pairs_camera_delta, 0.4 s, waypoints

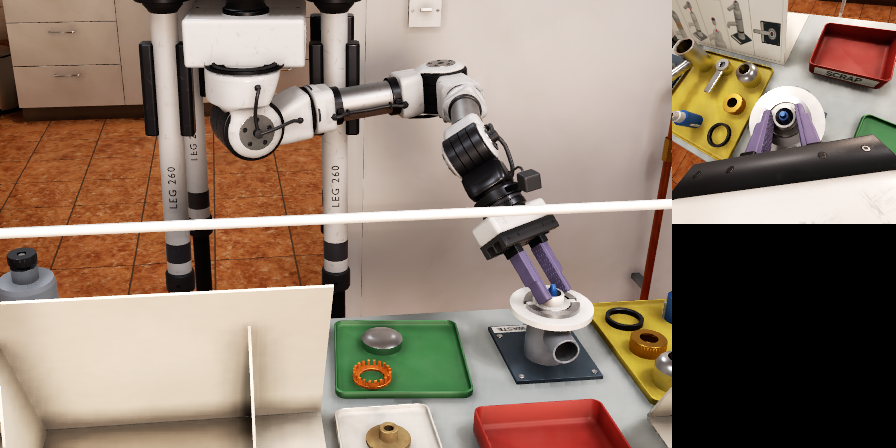R 291 89 1149, 45 86 -25, -78 25 -58, 30. Camera 663, 0 -91 -41

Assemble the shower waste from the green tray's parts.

position x=+1 y=+1 z=+1 rotation rx=+0.2 ry=-0.2 rz=+0.3 grip=+21
